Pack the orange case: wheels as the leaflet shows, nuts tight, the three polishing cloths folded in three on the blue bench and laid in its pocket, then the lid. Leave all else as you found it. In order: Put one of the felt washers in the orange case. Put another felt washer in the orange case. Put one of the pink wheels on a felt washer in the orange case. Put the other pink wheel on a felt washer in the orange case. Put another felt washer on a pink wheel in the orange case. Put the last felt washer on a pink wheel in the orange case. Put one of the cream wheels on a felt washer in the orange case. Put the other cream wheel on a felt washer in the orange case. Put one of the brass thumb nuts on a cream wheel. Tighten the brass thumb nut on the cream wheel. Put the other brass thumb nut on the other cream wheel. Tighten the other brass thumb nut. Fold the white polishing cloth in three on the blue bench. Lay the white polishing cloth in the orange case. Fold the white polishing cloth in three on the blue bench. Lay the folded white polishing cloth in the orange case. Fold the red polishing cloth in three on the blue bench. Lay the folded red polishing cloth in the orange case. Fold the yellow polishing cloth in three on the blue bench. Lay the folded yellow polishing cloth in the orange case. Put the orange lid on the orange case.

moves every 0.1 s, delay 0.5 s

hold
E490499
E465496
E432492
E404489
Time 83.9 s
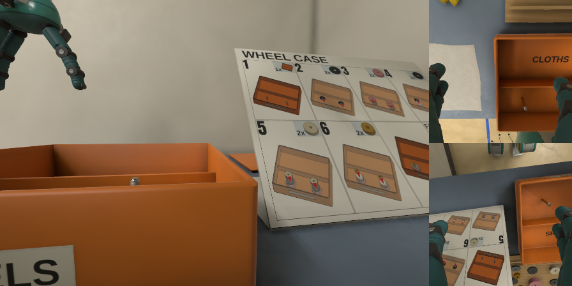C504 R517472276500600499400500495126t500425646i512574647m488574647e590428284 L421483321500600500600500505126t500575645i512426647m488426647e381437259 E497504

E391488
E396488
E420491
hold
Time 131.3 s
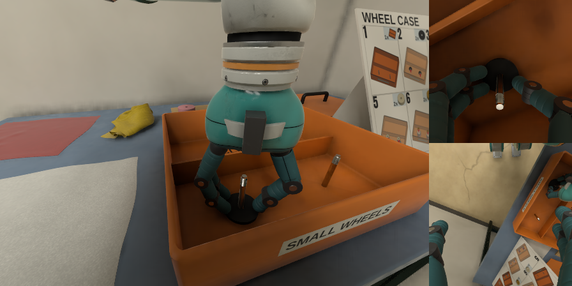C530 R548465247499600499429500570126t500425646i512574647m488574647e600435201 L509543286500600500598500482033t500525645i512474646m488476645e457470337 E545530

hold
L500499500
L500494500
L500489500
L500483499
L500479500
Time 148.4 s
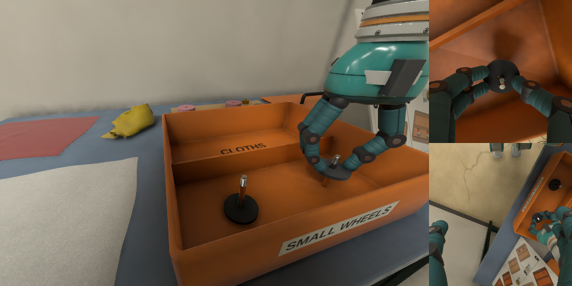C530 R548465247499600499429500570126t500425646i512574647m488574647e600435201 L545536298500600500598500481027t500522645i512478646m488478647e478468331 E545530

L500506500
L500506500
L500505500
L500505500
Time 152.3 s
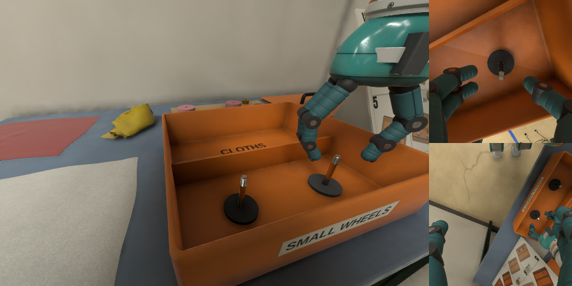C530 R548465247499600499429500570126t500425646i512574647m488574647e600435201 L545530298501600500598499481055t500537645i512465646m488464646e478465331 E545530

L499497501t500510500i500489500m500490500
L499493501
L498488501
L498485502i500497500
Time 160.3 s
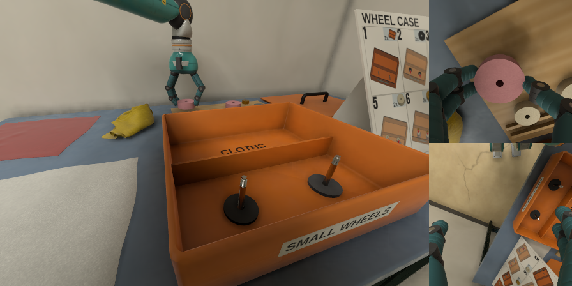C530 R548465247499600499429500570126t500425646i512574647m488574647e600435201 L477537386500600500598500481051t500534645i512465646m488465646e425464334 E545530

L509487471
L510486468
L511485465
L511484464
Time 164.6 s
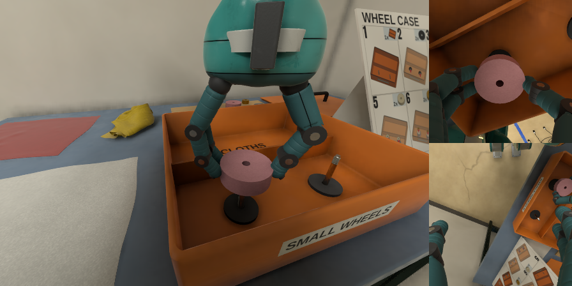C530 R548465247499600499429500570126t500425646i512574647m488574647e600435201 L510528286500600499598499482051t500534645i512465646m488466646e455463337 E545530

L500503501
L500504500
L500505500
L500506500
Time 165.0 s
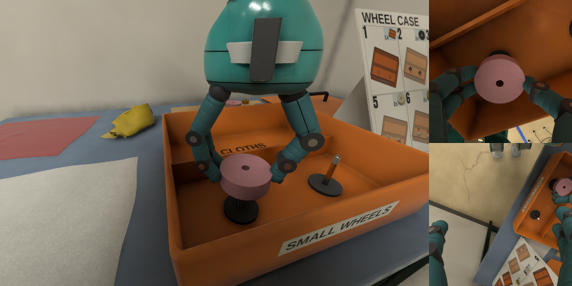C530 R548465247499600499429500570126t500425646i512574647m488574647e600435201 L510530286500600499598500482051t500534645i512465646m488466646e455464337 E545530

L500506500
L500505500
L500505500
L500505500
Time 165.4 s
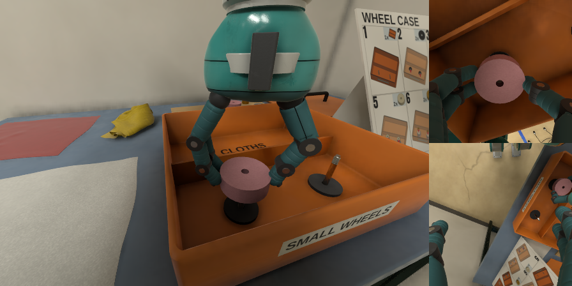C530 R548465247499600499429500570126t500425646i512574647m488574647e600435201 L510532286500600499598499482051t500534645i512465646m488466646e455465337 E545530

L501505500
L501505500
L500506500
L500506500e502500499
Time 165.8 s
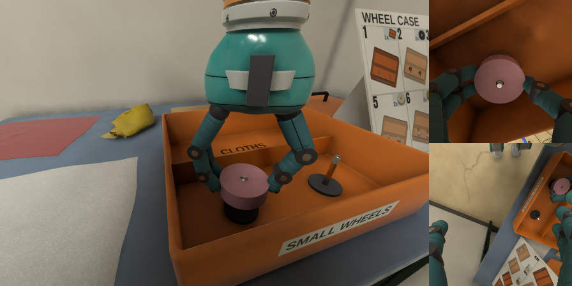C530 R548465247499600499429500570126t500425646i512574647m488574647e600435201 L510535286500600499598500482051t500534645i512465646m488466646e455467337 E545530

L500505500
L500505500
L500506500
L500505500
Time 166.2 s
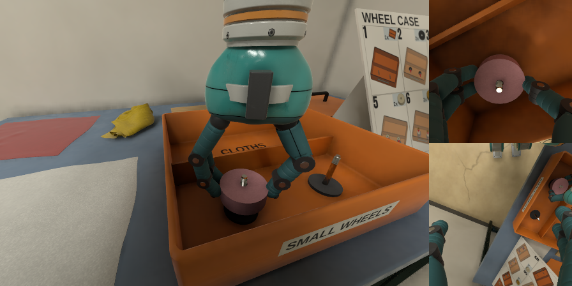C530 R548465247499600499429500570126t500425646i512574647m488574647e600435201 L510537286500600499598499482051t500534645i512465646m488465646e455469337 E545530

L500505500
L500505500
L500505500
L500505500
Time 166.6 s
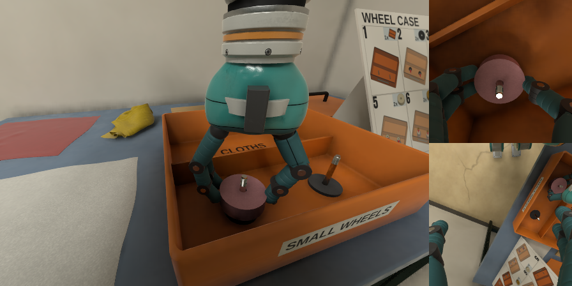C530 R548465247499600499429500570126t500425646i512574647m488574647e600435201 L510540286500600499598499482051t500534645i512465646m488465646e455470337 E545530

L500499500
hold
hold
hold
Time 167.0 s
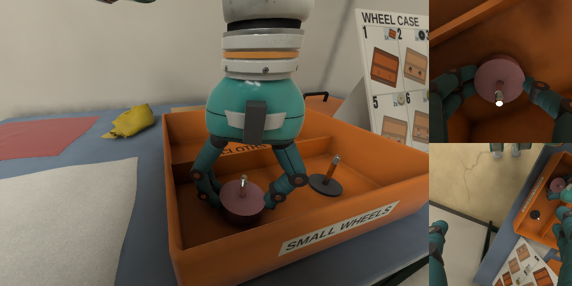C530 R548465247499600499429500570126t500425646i512574647m488574647e600435201 L510542286500600499598499482051t500534645i512465646m488465646e455471337 E545530

hold
L500500500
Lt500490498i500507499m500508499
Lt500498500i500501500m500501500
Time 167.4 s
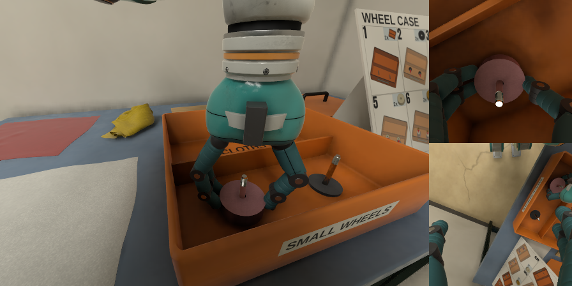C530 R549465247499600499429500570126t500425646i512574647m488574647e600435201 L510542286500600499598500482051t500534645i512465646m488465646e455471337 E545530

Lt500501500i500499500m500499500
Lt500502500i500498500m500498500
Lt500503500i500497500m500496500
Lt500507500i500494500m500494500
Lt500510500i500491500m500491500
Li500493500m500494500
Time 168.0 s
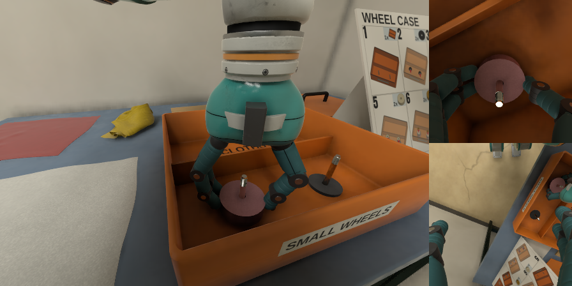C530 R548465247499600499429500570126t500425646i512574647m488574647e600435201 L510542286500600499598499482052t500534645i512465646m488465647e455471337 E545530

Li500496500
hold
hold
hold
L500498500
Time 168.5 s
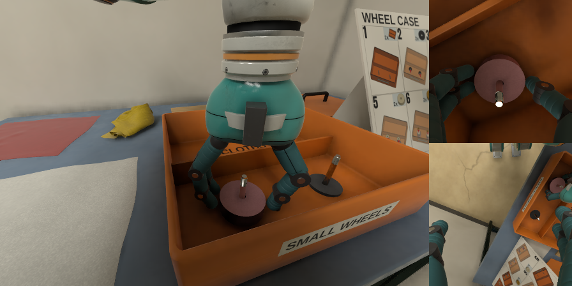C530 R548465247499600499429500570126t500425646i512574647m488574647e600435201 L510542286500600499598499482069t500543646i512457647m488457647e455471337 E545530

L500494500
L500488500
L500482500
L500478500
L500477500
L500478500
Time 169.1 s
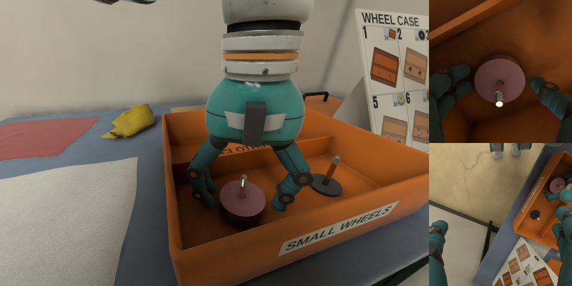C530 R548465247499600499429500570126t500425646i512574647m488574647e600435201 L510541286500600499598499482074t500546646i512455646m488456647e455470337 E545530

L500483500
L500488500
hold
hold
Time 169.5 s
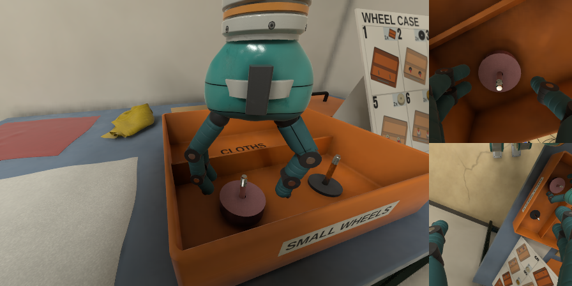C530 R548465247499600499429500570126t500425646i512574647m488574647e600435201 L510533286501600499598499482074t500546646i512455646m488456647e455465337 E545530

hold
L500496500
L500491501
L500487502
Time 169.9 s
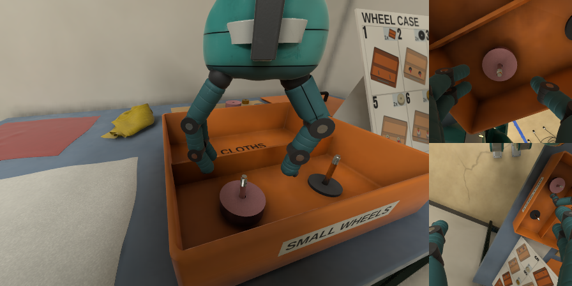C530 R548465247499600499429500570126t500425646i512574647m488574647e600435201 L510526286501600499598499482074t500546646i512455646m488456647e454462337 E545530

L499485504
L498484509
L496485514
L494489522
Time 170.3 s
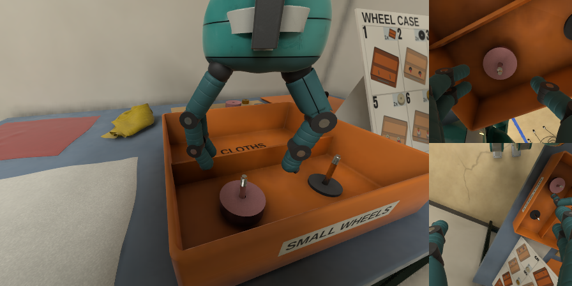C530 R548465247499600499429500570126t500425646i512574647m488574647e600435201 L510524286500600499598499482074t500546646i512455646m488456647e454461337 E545530

L493494529e473492499
L491497536
L490498541
L489499542
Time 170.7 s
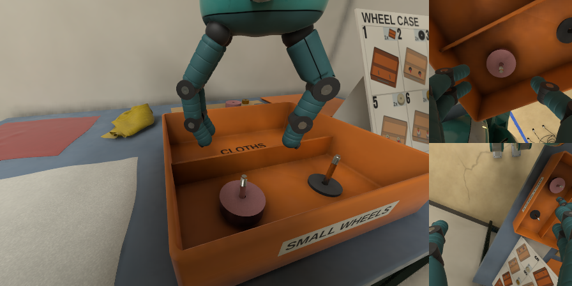C530 R548465247499600499429500570126t500425646i512574647m488574647e600435201 L509518289501600499598499482074t500546646i512455646m488456647e452457337 E545530

L489500542501500501500
L489499542
L489499542
L489499542500500500500
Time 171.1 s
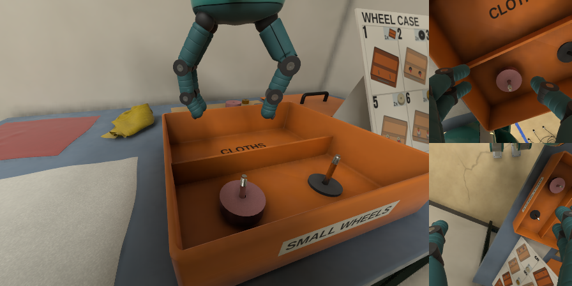C530 R549465247499600499429500570126t500425646i512574647m488574647e600435201 L506516303501600499598499482074t500546646i512455646m488456647e440454336 E545530

L489500542
L490499542
L490499541
L490499541e496497498
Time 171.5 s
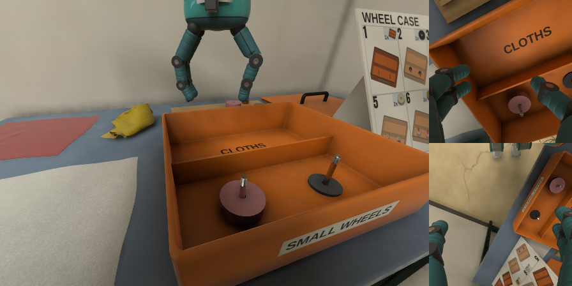C530 R549465247499600499429500570126t500425646i512574647m488574647e600435201 L501515322500600500598500482074t500546646i512455646m488456647e428454334 E545530

L490500541
L490502541
L490508540
L490512539
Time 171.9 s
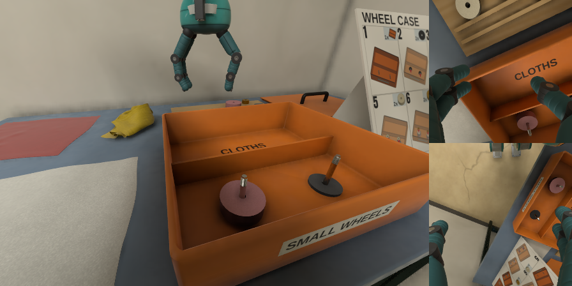C530 R549465247499600499429500570126t500425646i512574647m488574647e600435201 L496515343501600499598499482074t500546646i512455646m488456647e422454332 E545530

L491516537
L492517535500501501500
L492517532
L493515528501500500500
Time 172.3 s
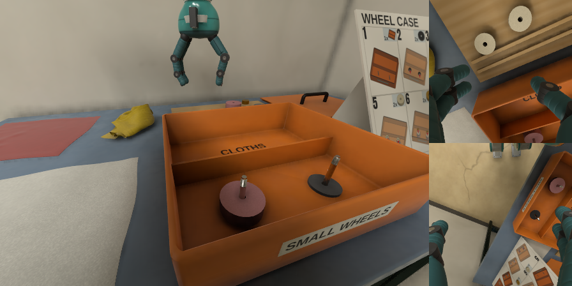C530 R548465247499600499429500570126t500425646i512574647m488574647e600435201 L491517361501600499598499482074t500546646i512455646m488456647e422455333 E545530

L494513524
L495511520
L496509517
L497507513
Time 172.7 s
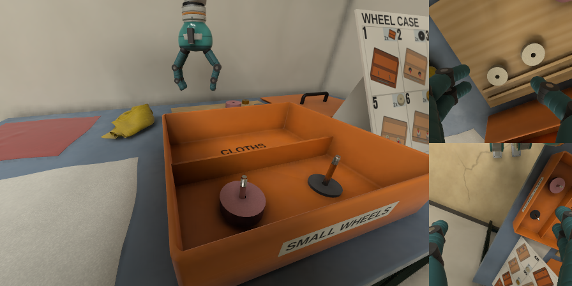C530 R549465247499600499429500570126t500425646i512574647m488574647e600435201 L487524377500600499598500481074t500546646i512455646m488456647e427459334 E545530

L498505509
hold
L500501501
hold
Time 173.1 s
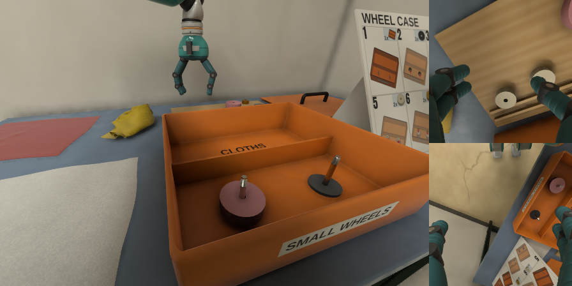C530 R548465247499600499429500570126t500425646i512574647m488574647e600435201 L485528385500600500598500481074t500546646i512455646m488456647e429462335 E545530

hold
B501500500
B508496500
B520490500
B534483500
B545478500
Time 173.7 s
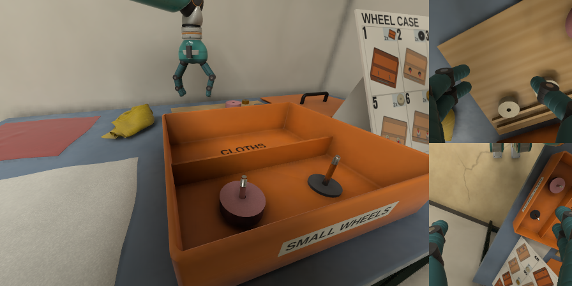C530 R548465247499600499429500570126t500425646i512574647m488574647e600435201 L485530389500600500598500481074t500546646i512455646m488456647e432464336 E545530

B549476499
B548477499
B543480500
B533484500
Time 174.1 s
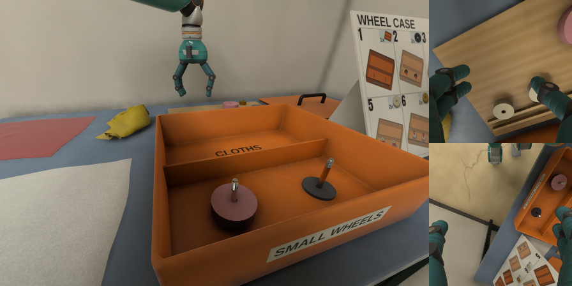C530 R552465246500600500430500571126t500425646i512574647m488574647e604435200 L490531389501600501598500480074t500546646i512455646m488456647e438465337 E545530

B519490500
hold
hold
hold
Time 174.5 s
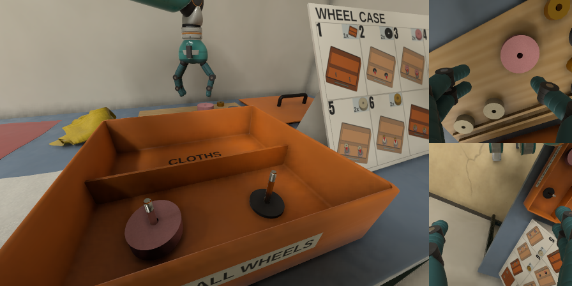C530 R549461247499600499429500570126t500425646i512574647m488574647e600431201 L485527389500600500598500481074t500546646i512455646m488456647e432460336 E545530

hold
hold
hold
hold
